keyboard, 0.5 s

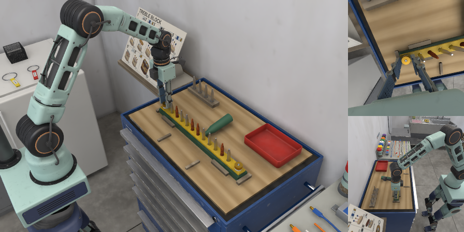R -83 828 1133, 0 100 0, 57 0 -82, 34. Base. Camera 905, -4 63 78, 100 6 0

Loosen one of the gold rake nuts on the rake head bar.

> s1 e64 j1
